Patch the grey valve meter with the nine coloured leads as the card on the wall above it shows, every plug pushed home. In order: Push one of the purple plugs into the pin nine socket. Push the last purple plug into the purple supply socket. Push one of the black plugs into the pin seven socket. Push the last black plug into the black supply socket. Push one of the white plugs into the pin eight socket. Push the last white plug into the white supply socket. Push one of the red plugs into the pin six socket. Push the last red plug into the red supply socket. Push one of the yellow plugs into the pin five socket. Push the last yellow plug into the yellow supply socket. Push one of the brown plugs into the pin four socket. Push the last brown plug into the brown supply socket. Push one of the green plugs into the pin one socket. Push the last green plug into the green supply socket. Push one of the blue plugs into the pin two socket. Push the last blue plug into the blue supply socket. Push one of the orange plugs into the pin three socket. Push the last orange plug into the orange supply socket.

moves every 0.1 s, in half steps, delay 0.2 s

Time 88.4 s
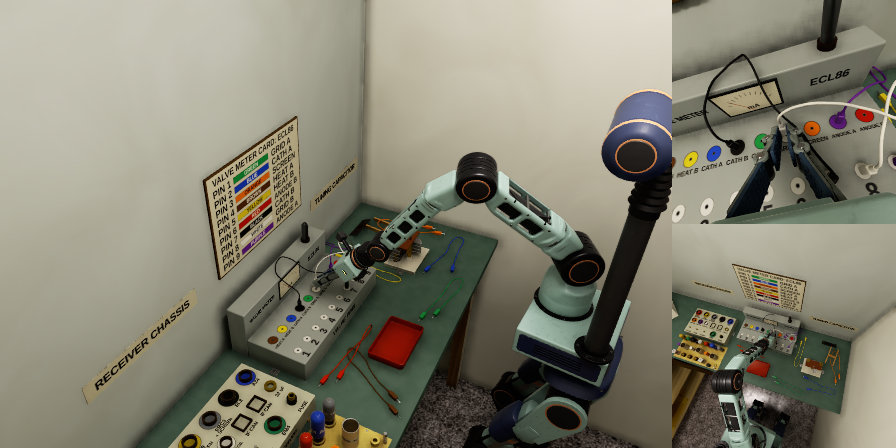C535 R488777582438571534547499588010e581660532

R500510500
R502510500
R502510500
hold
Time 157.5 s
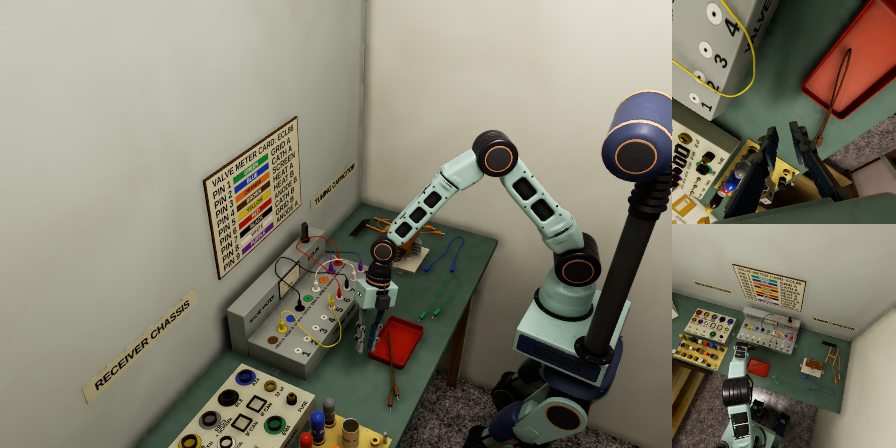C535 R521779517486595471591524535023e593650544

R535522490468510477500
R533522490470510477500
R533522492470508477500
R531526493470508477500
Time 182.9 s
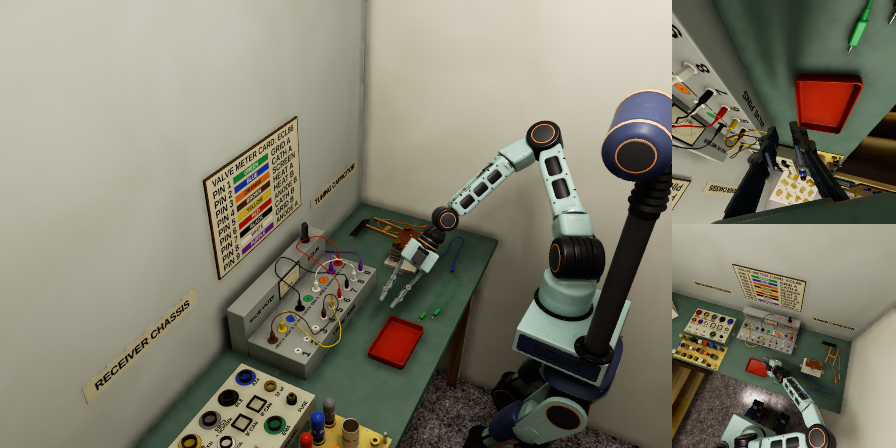C535 R544777563445572457582538458023e655682614

R591532557474512476500e590560503
R589540556475512474500
R580544551479510473500
R566544543484508476500
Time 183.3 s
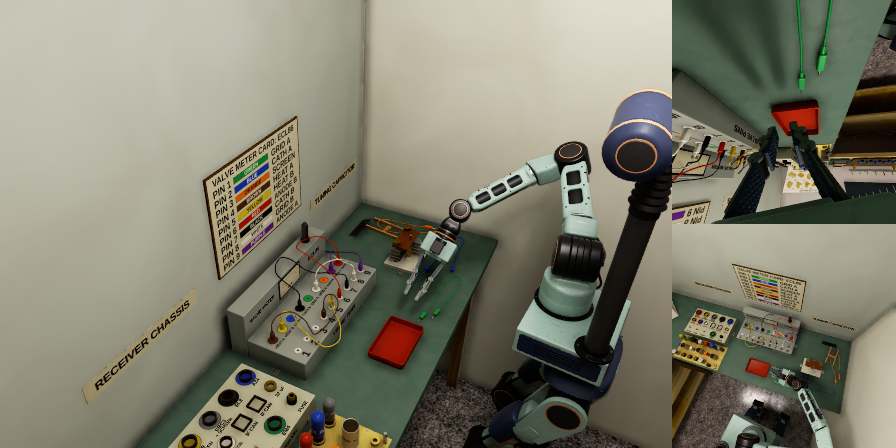C535 R561782574451570448583518447023e672694615

R548538532491506483500
R532528521496502490500e508510499
Re502506500
R504506501
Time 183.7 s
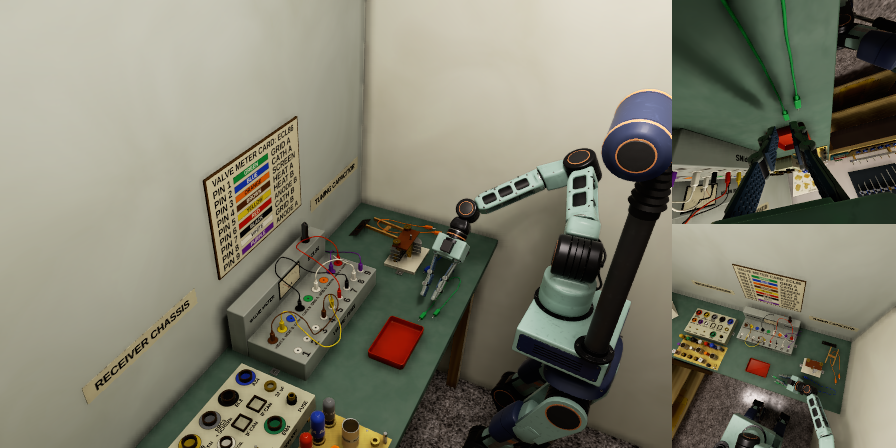C535 R574790582457570443581501441023e680699614

R500502500
hold
hold
R487508484
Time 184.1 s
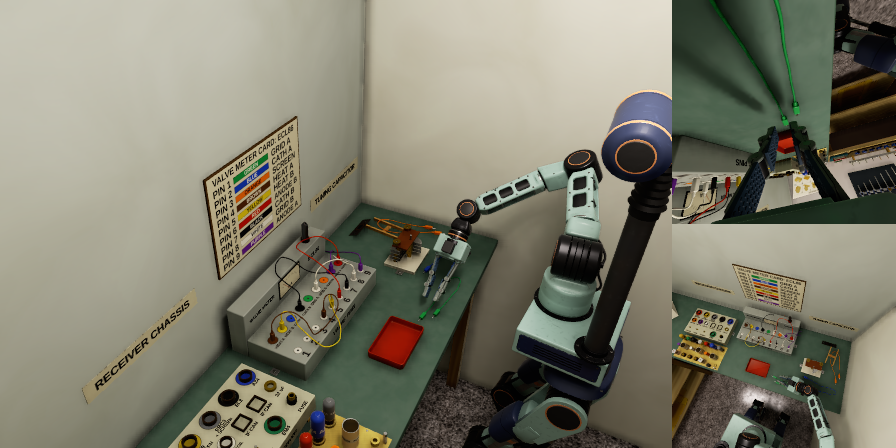C535 R575791582458571443581500441023e681700614

R474518466
R469530461e464514514
R474534466e470520513
R486532478
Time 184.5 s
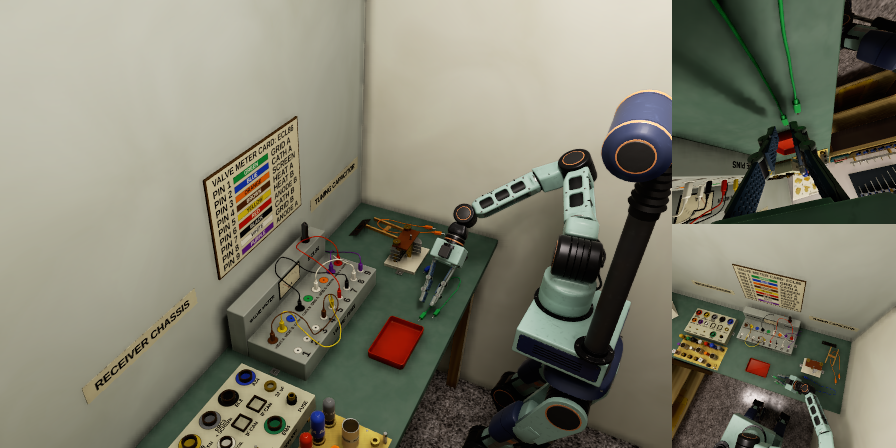C535 R571795577459571443581500441023e675701616

R495524493
R500514500
hold
hold
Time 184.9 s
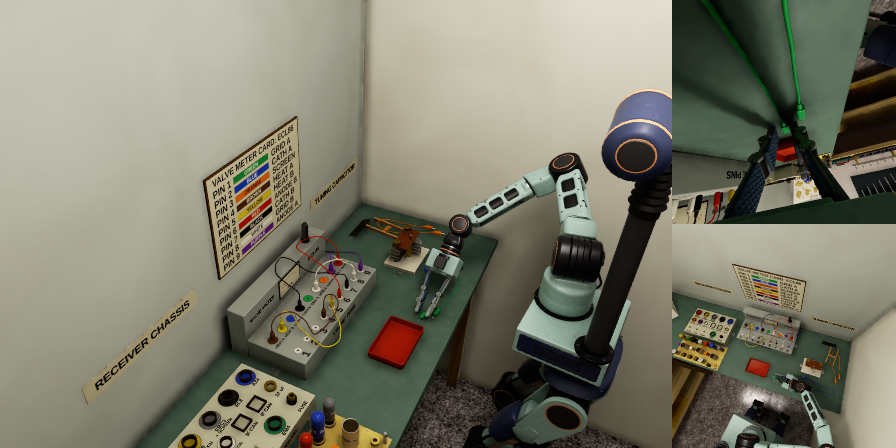C535 R569800574458571443581500441023e672704618

R500500500500500500477
hold
hold
hold
hold
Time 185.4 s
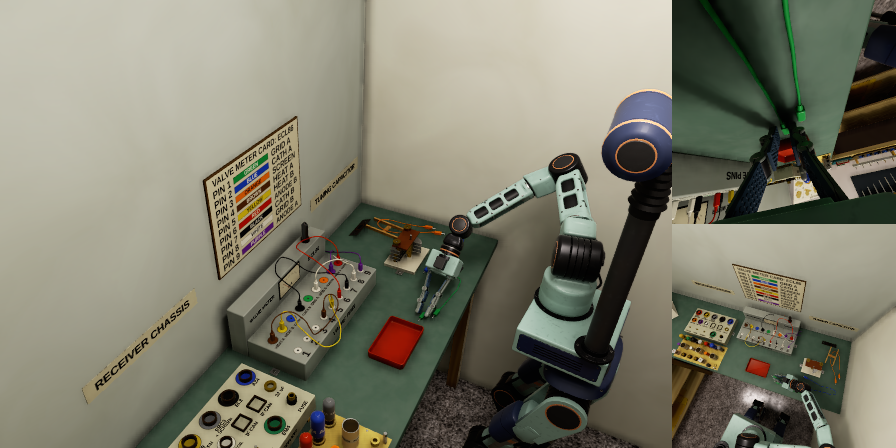C535 R569800574458571443581500441013e672704618

hold
hold
hold
R500474500
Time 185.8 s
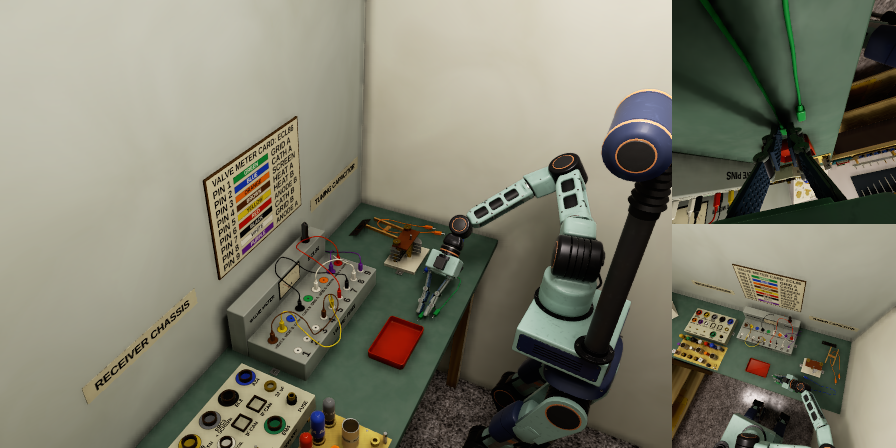C535 R569800574458571443581500441010e672704618

R500446500502500500500
R502418500506496497500e509438484
R502400500506494499500
R502392500506494499500
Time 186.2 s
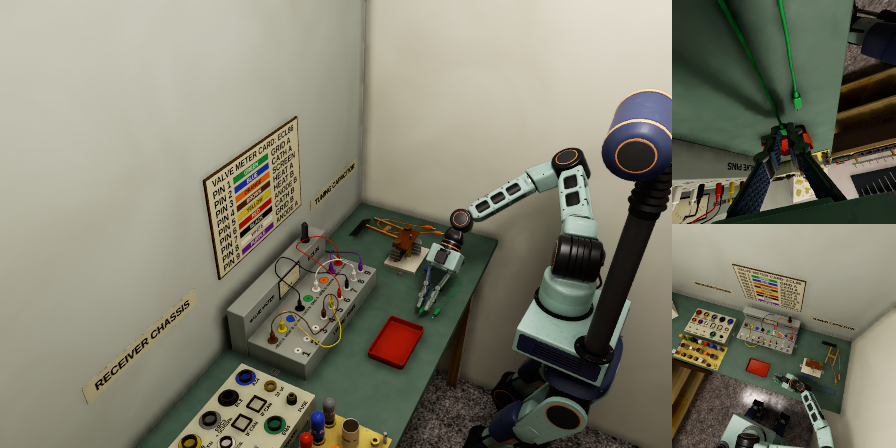C535 R569790574459572444581501442010e673696616

R502390500506494499500e513432471
R502388500506492499500e515438469
R502386500506492499500e513442467
R502390500506492499500e511448468
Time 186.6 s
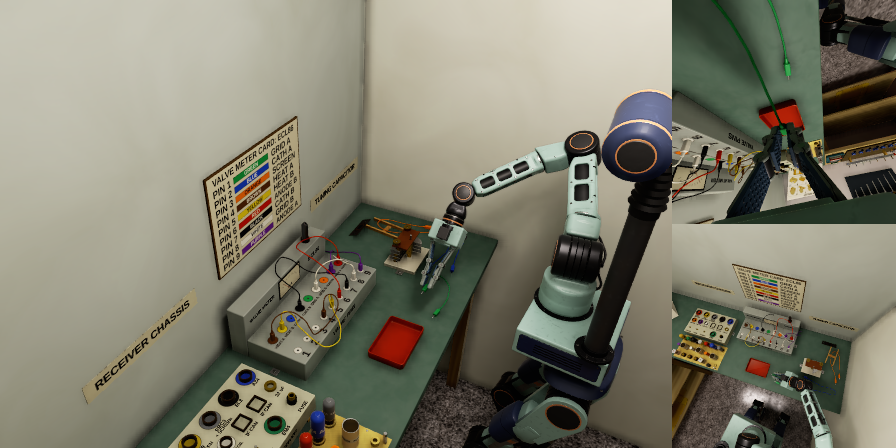C535 R569766574463576447584503446010e676679609

R502386502506490499500e509450468
R504386501506490499500e505454469
R502386500506490499500e501458469
R502388500506490499500e497462472
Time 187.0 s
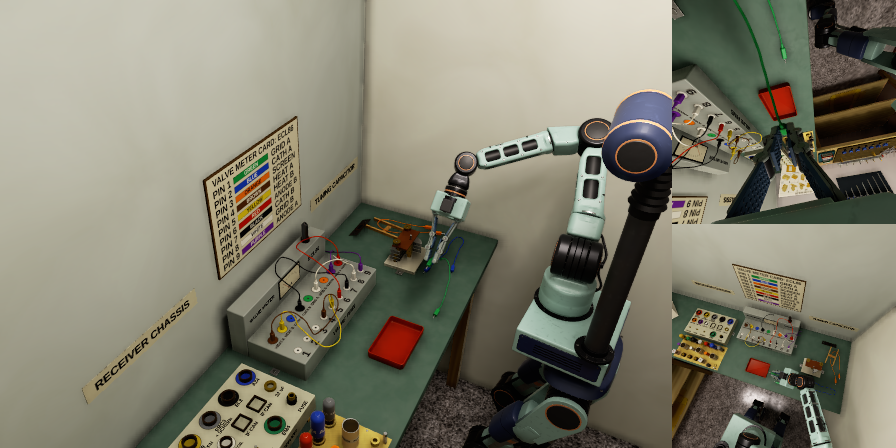C535 R570745574466579449587505451010e678670603

R502388500506490499500e493464473
R502388500508490499500e490466475
R502386500508488501500
R502388500508488501500
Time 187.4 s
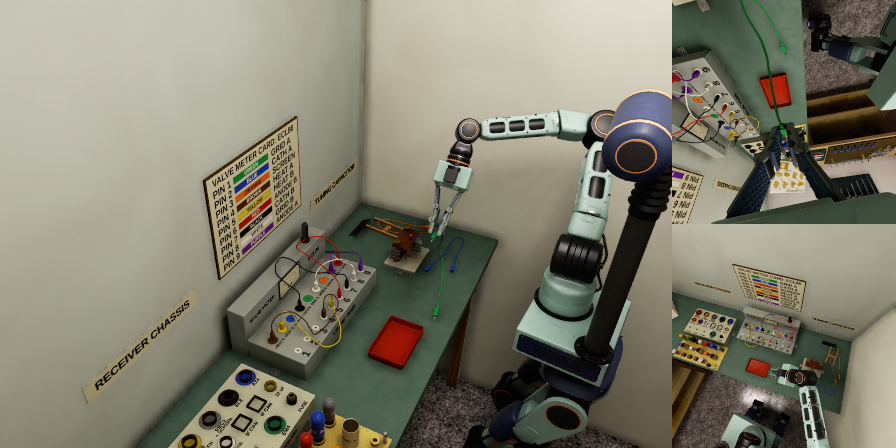C535 R570721574471582451590507457010e678661596

R502390500508488501500e476468478
R496390490508488501500e468470479
R490392479510488500500e461468474
R481396463510488500500e452462470
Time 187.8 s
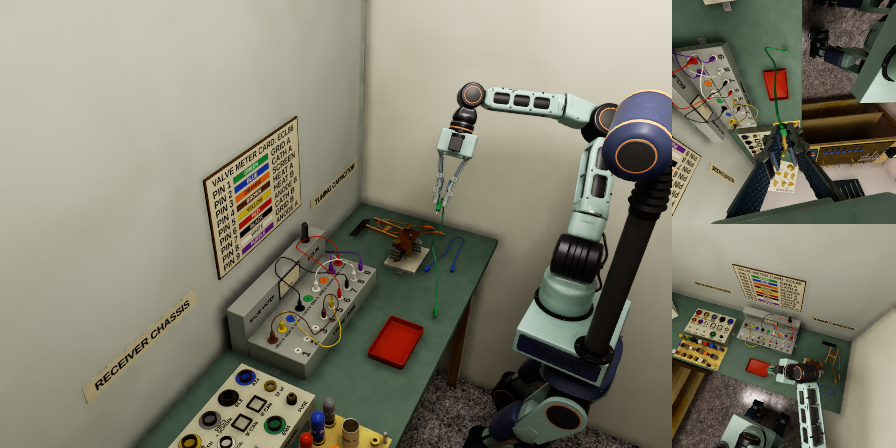C535 R571697574474586455593510466010e675653590

R472408446511488502500e447460467
R461430428511488502500e445462463
R454450413513486504500e442466459
R449474405513486504500
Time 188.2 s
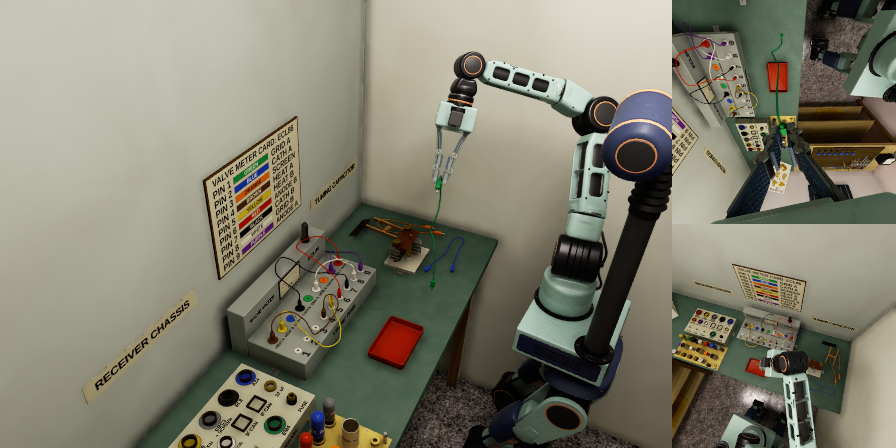C535 R566676565478589460596513475010e665645584

R447490406513488504500
R447502404513488504500
R446508402513488506500e451476452
R446512400515486505500e448480448
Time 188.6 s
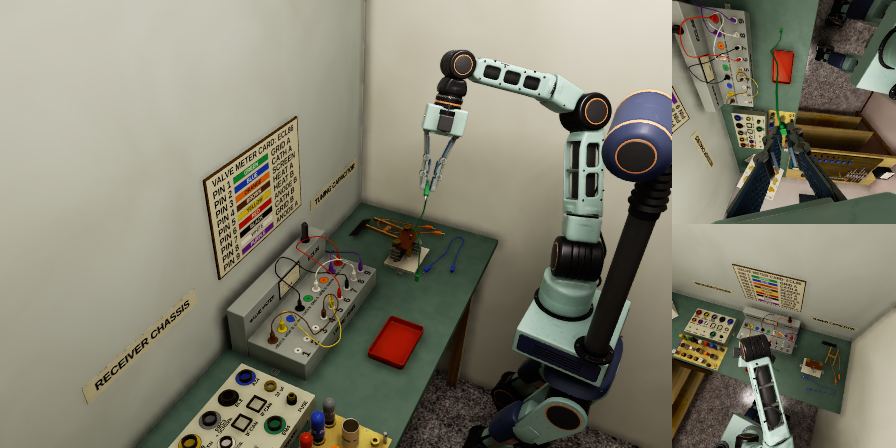C535 R555671545480593468598516486010e653638574

R447512404515486505500
R449514407513488506500
R452518409516488507500e450492446
R453526415516488507500e446500459
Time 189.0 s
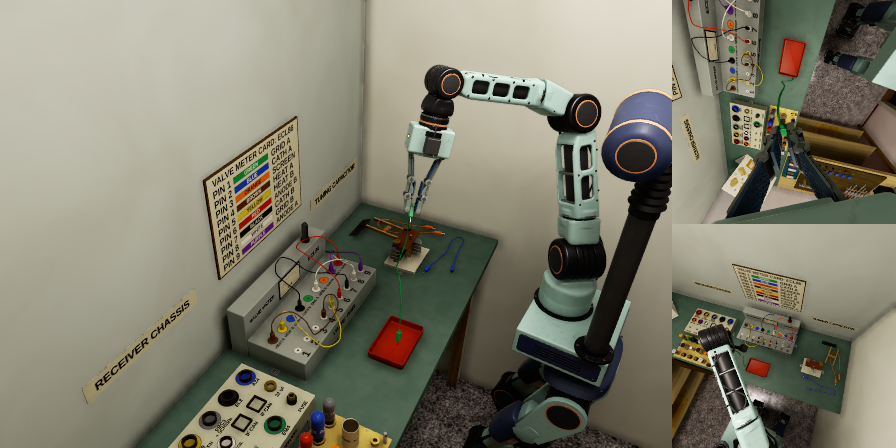C535 R542674521481596478598520500010e638632558

R453534415516488507500e437506466
R455548418517488507500e436510473
R460566424519486507500e439514474
R471584438519486507500e453512478
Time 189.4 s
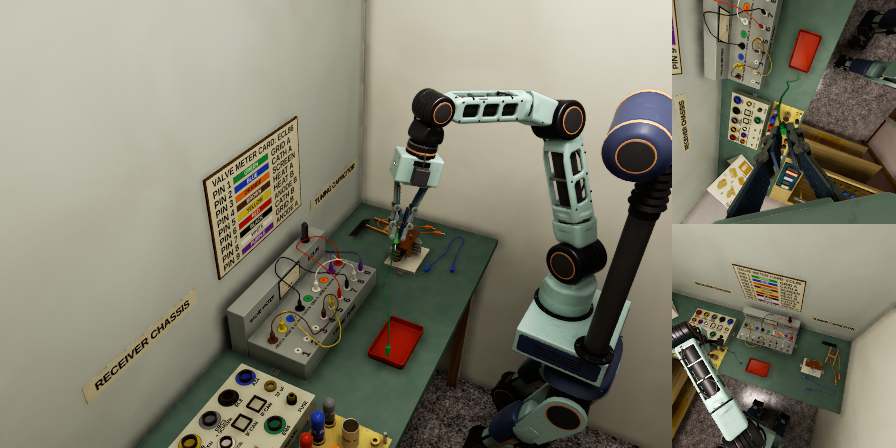C535 R534680505479597487597523510010e628632551

R483600458519486507500e469510483
R486608480519486507500e476510488
R483610497521488506500e470512491
R469608509523488506500e458518493
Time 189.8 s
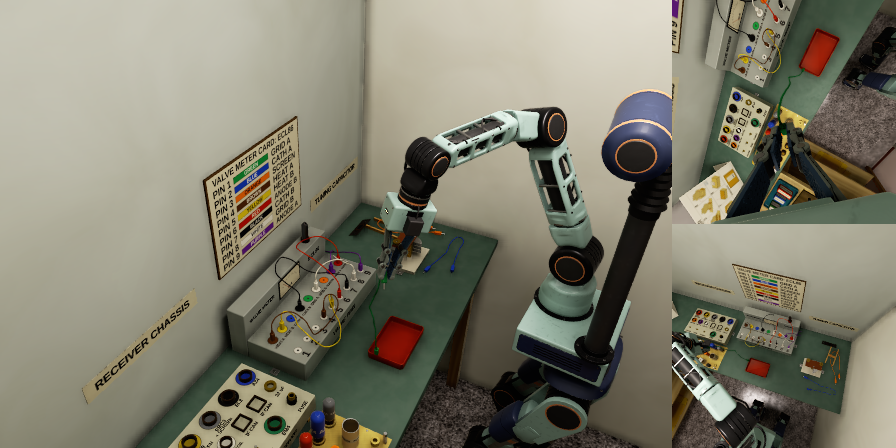C535 R528701493475597501594524525010e615636545

R454602518523486506500e446526493
R442596526523486506500e438536493
R434586532523488506500e437540489
R429578537526488508500e436544485
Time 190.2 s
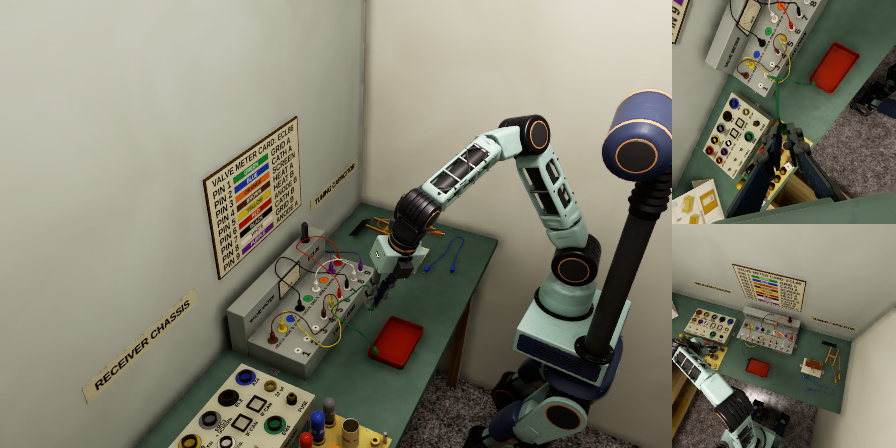C535 R520721495471595514590523537010e607639544

R422574540526488508500
R416572541525490506500
R414568543527490505500
R418568543528490507500
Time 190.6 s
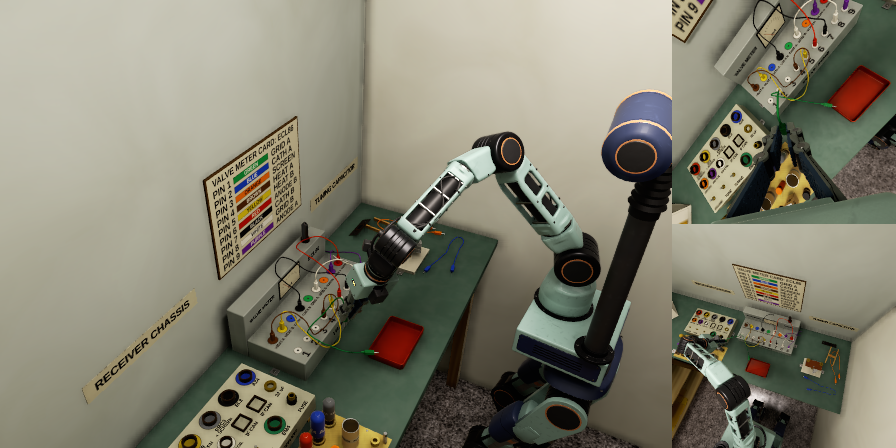C535 R503739504465589530585517549010e590652539

R420570544530490507500e441566476
R424574540527492505500
R430582539527492505500
R442584530525492504500
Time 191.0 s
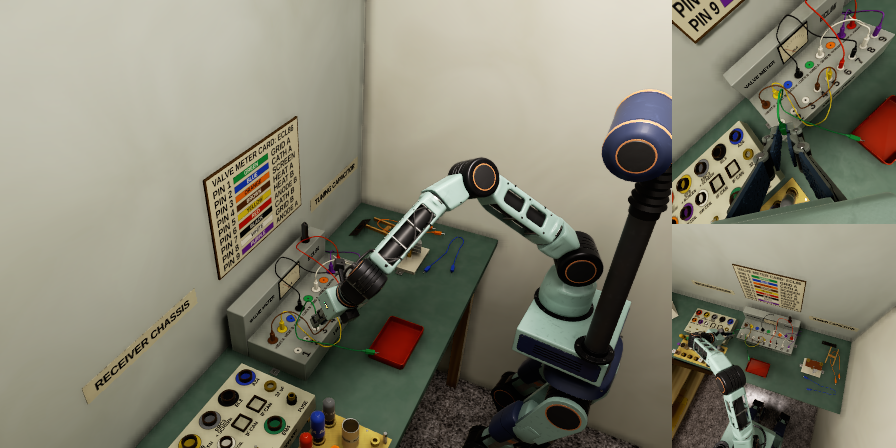C535 R488752512461581543582509557010e580662535

R461582521523494504500
R478566514515496503500
R493546507
R499528504
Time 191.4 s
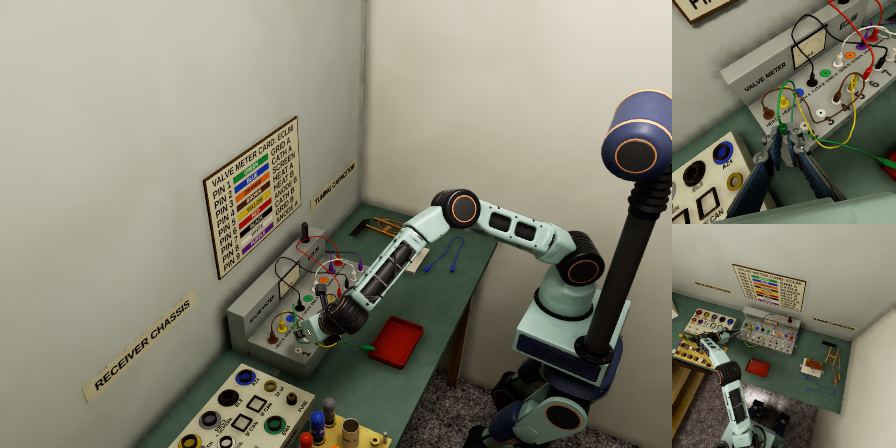C535 R477769517457571555579501561010e570678527

R500516502
R500506500
hold
hold
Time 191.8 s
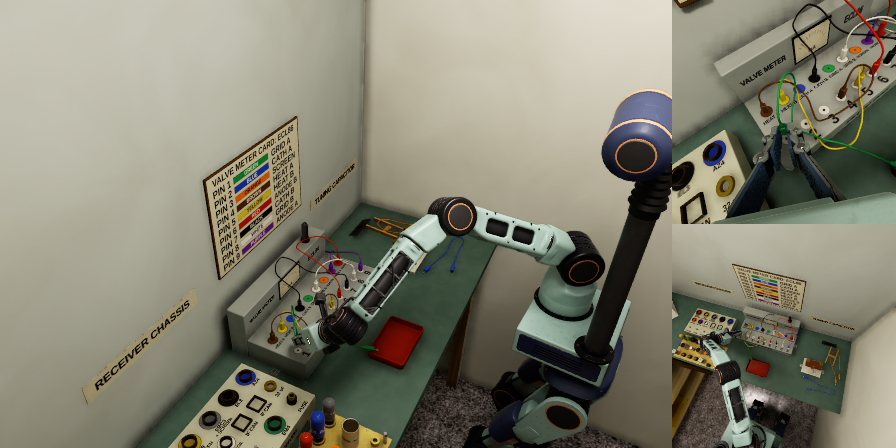C535 R476774518456571555579501562010e568682525

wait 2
R502506498
R501512494
R501516494e494514501
R500514498
R498514502498500502500
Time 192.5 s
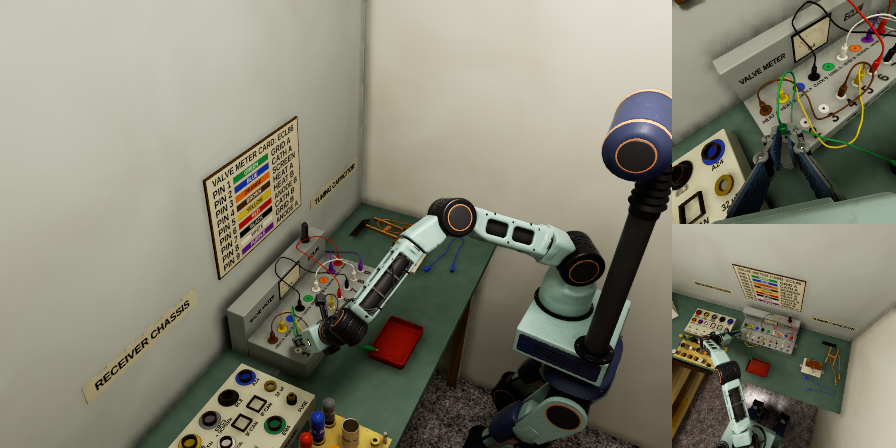C535 R477776517456571555579501562010e568683525

R500512500
R500510500
R500510500
hold
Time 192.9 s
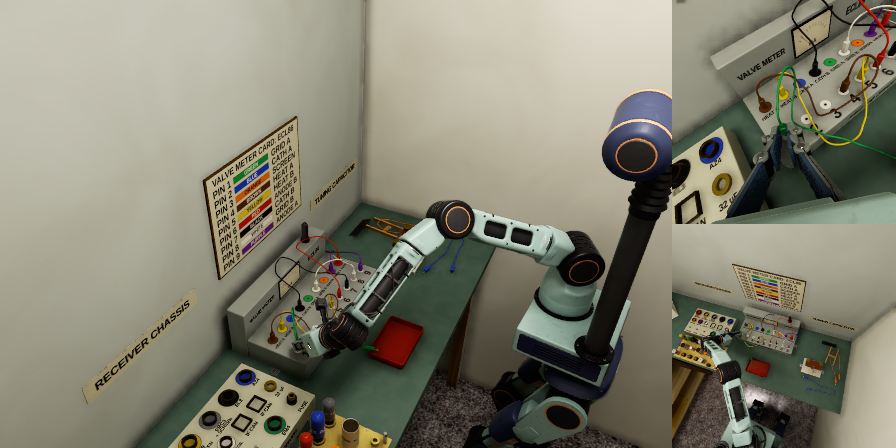C535 R476778517455570555579502562010e567684525

R500508500500500498500
hold
hold
hold
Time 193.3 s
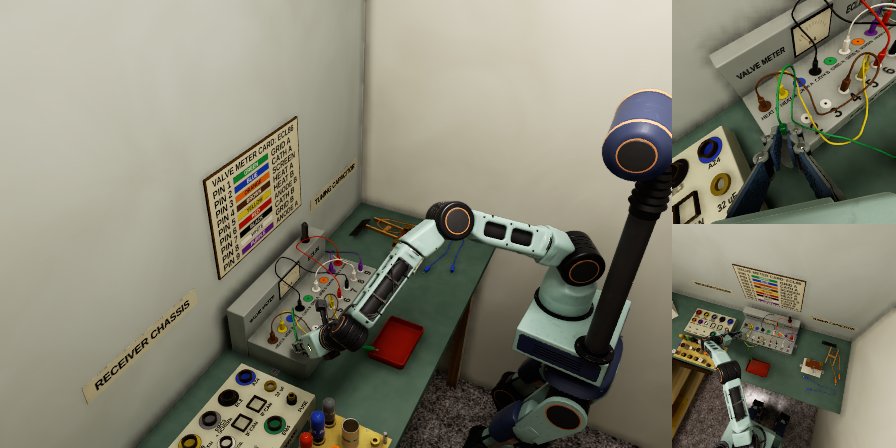C535 R476779517455570555579502562010e567685525

R500512502
R500520502
R500528500
R500534500
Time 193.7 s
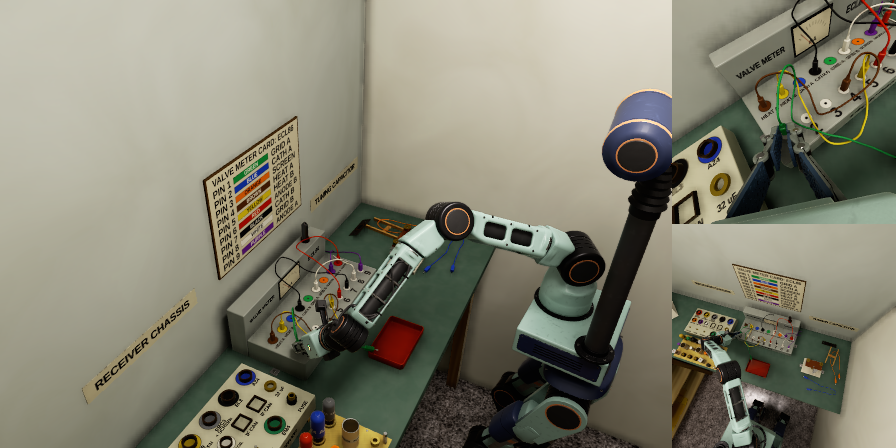C535 R476779517455570555579502562010e567685525

R500534502
hold
R500528502495500495500
R500528502493500493500
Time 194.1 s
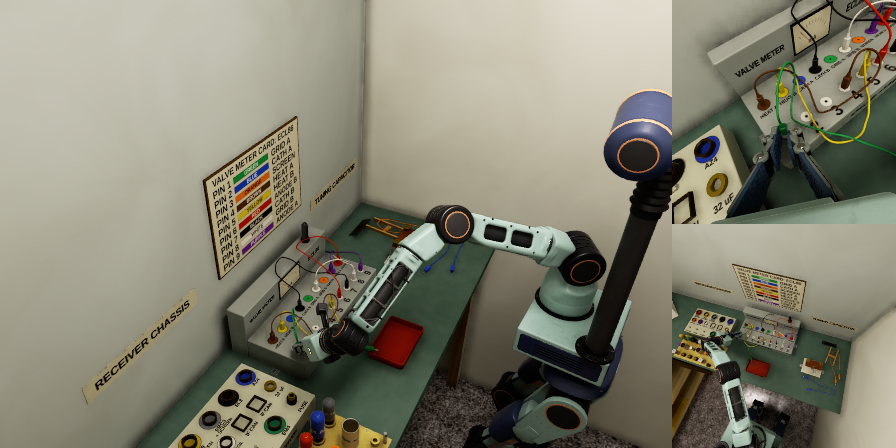C535 R476781517454569556579502562010e566687524

R498528502492500491500
R498526502492500491500
R500518502495500495500
R502508502498500498500
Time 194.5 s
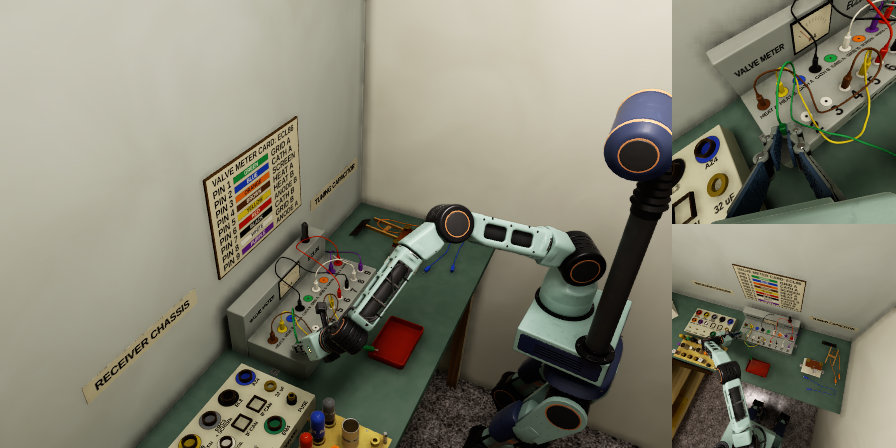C535 R476780517456571555579502562010e566687524

R502502500500500500500
R502498500502500500500
hold
hold
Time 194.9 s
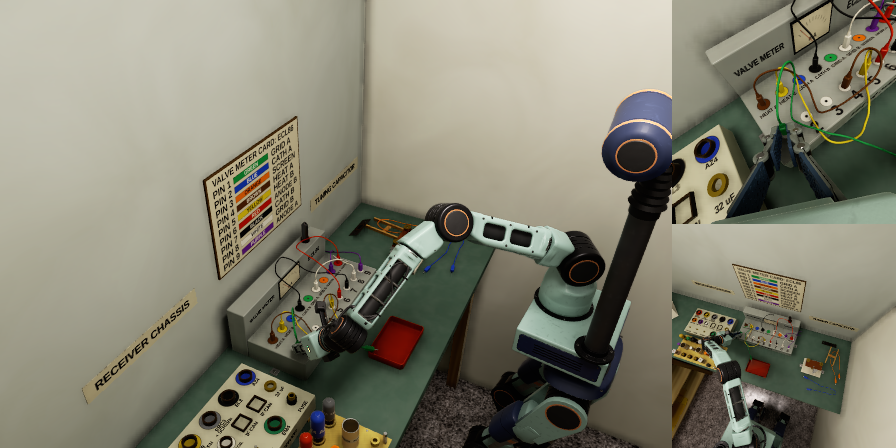C535 R476780517456571555579502562010e567686525

hold
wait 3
R502496500500500500512
hold
hold
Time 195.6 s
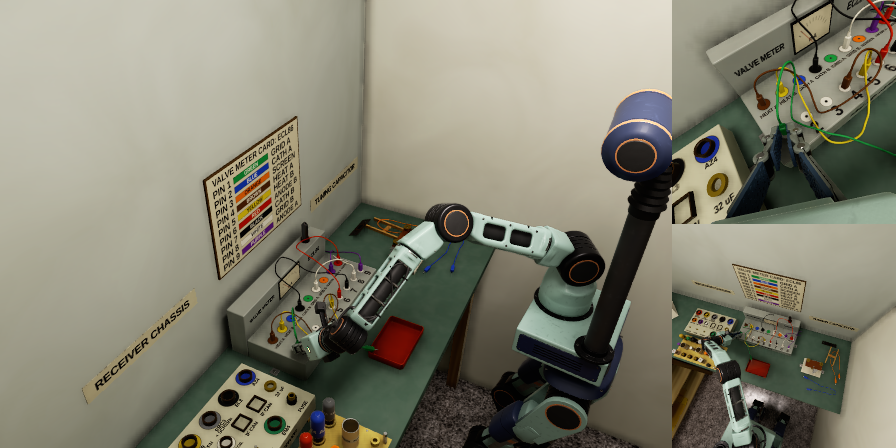C535 R476780517456571555579501562010e567686524

hold
R505492495
R519472478
R529454469499498494500
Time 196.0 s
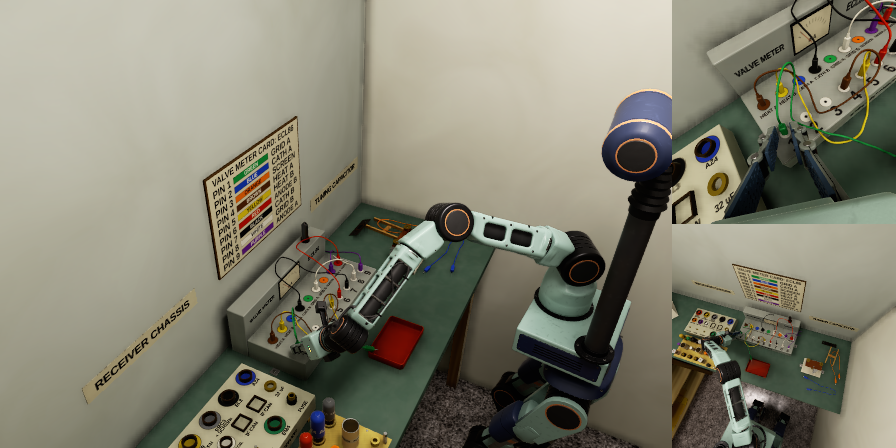C535 R477780517456571555579501562023e567685524

R532452472499492480500
R531456482497488470500e510476521
R533462490496486464500e507484527
R536466498493484463500
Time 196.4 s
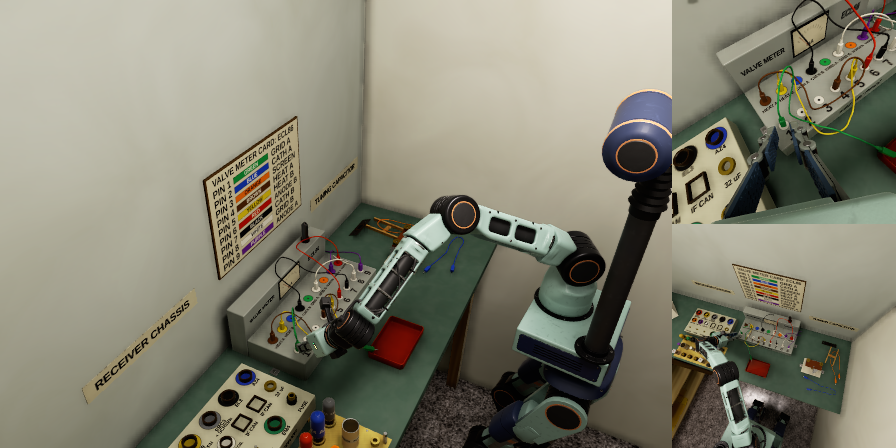C535 R483771511460575553576495565023e570678526

R539470505494484465500
R541474515492484465500
R540480521490482465500
R537484528490482467500
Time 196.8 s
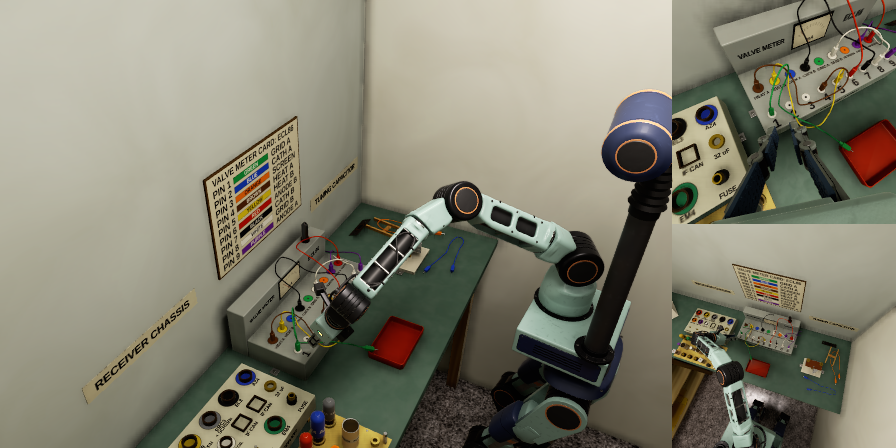C535 R489764510473585546566481573023e572675531

R538490532488482468500
R538494532488482468500
R539496536486480468500e503508550
R536504534485480470500e501514551
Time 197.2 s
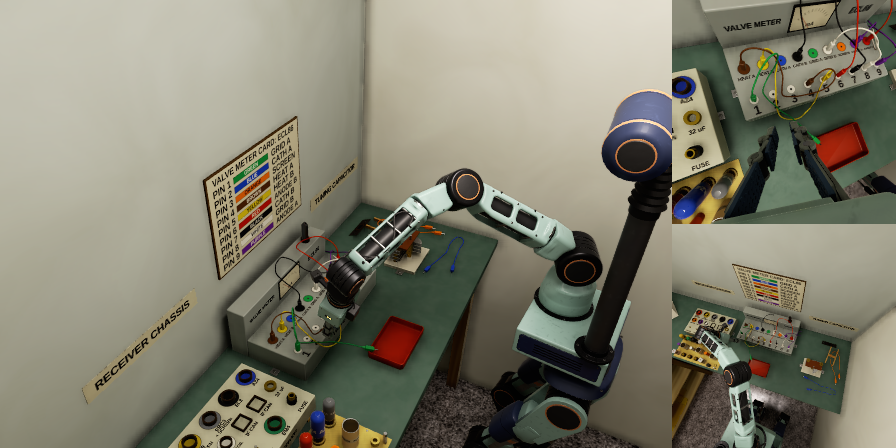C535 R499761517492593535547473584023e574672542

R534512535485480470500e498522547
R532518533483480471500e495526539
R531528529481480471500e492532538
R527534528481480473500e489540532
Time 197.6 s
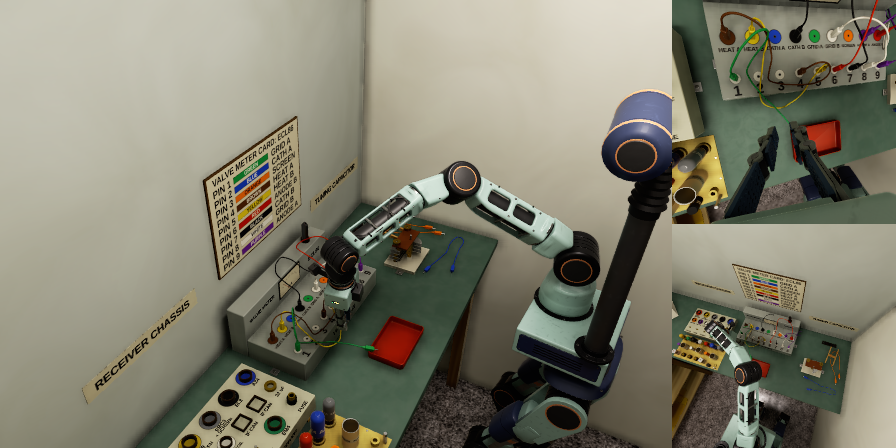C535 R507762524509597524527475593023e574676553

R520542521479480473500
R515546518479480473500
R511550514477482476500
R510550510480484479500
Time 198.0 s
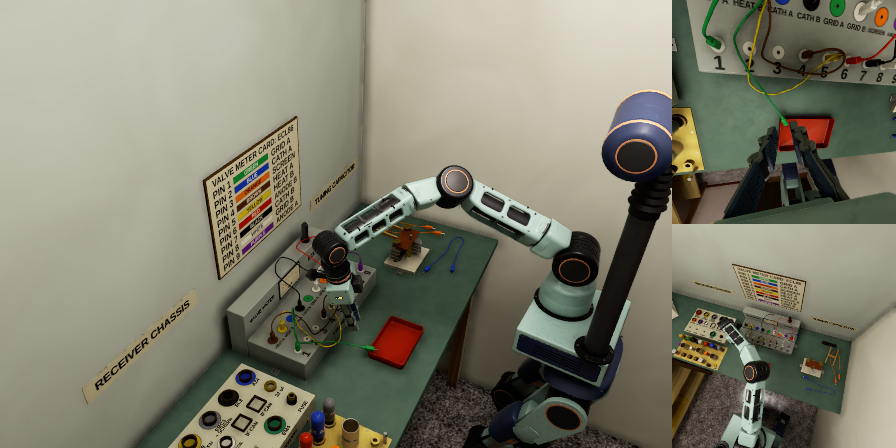C535 R512769529524596512511485598023e572683558

R508546509485488486500
R505534505493492493500
hold
hold
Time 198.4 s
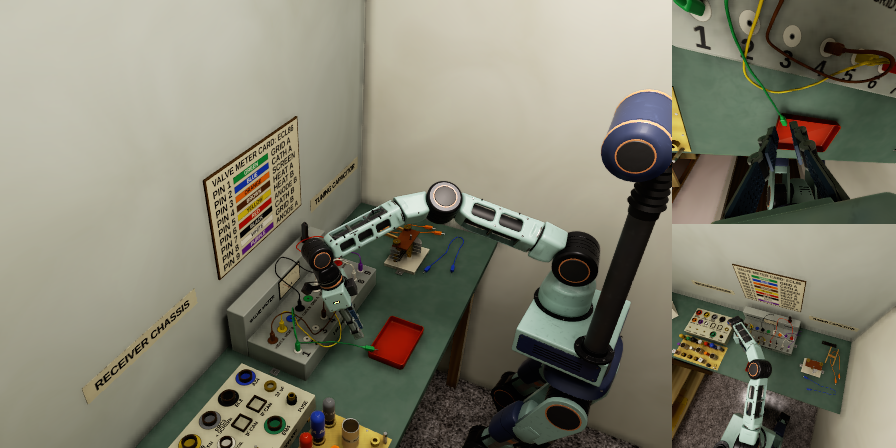C535 R514779531537593502498499600023e569695559

hold
R500500500
hold
hold
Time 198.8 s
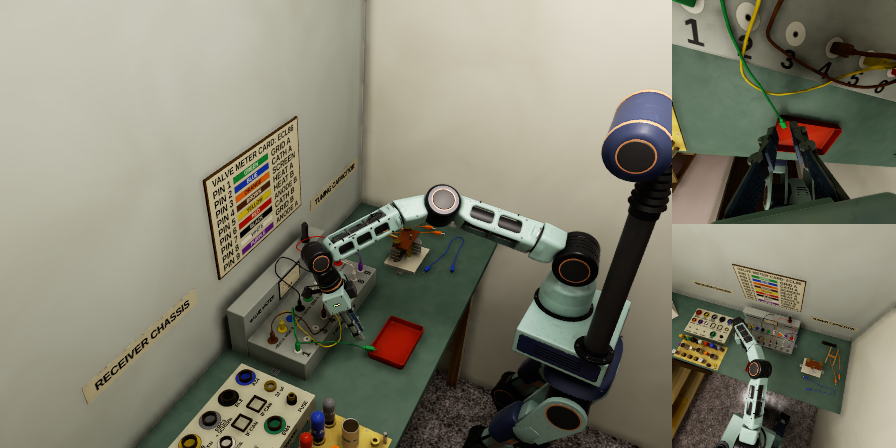C535 R515781532538592502496500600023e568696559

R516514499498498502500
R534528498499496504500e517490540
R536540498499496504500
R526548497499498504500
R514542498
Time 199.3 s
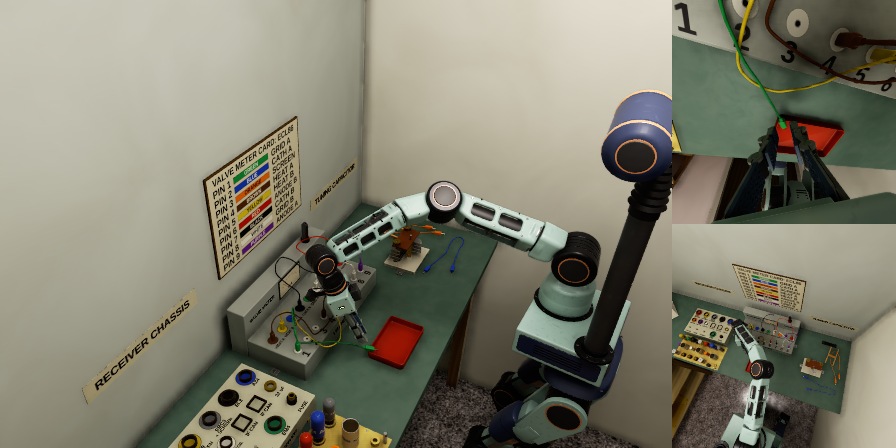C535 R518784531537593502495500600023e570695563

R506528499
R500512500
hold
hold
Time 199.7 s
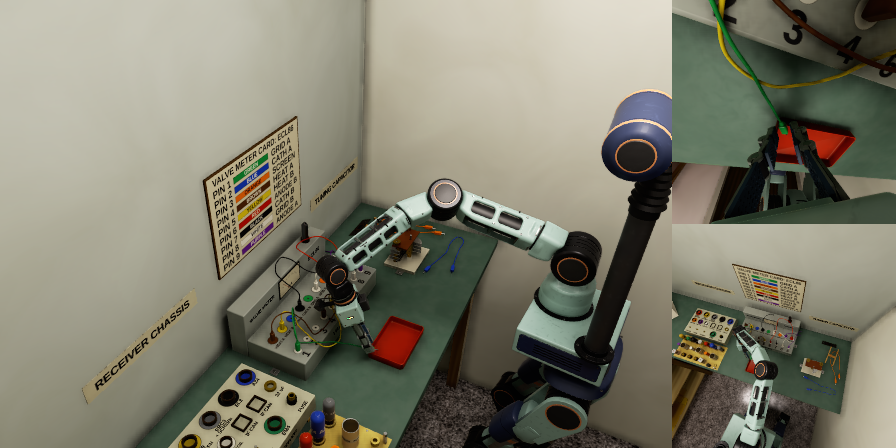C535 R522792531535594502494500600023e571696567

R500500500
R500500500500500500477
hold
hold
hold
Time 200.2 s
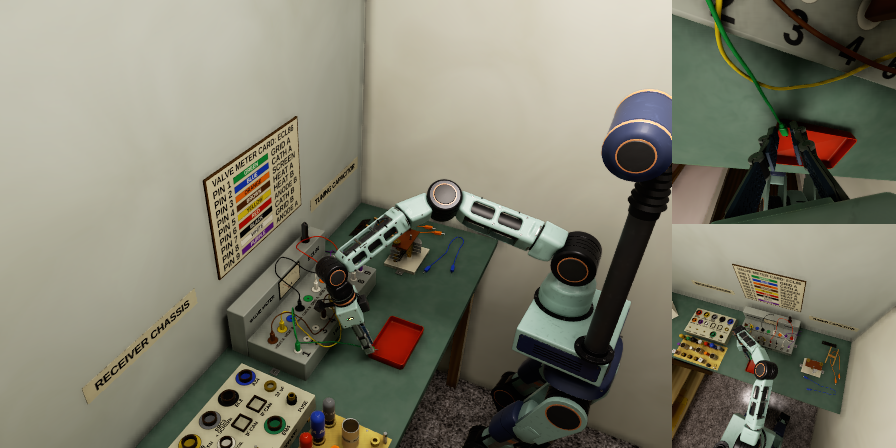C535 R522793531535594502494500600012e571697566

hold
hold
hold
hold
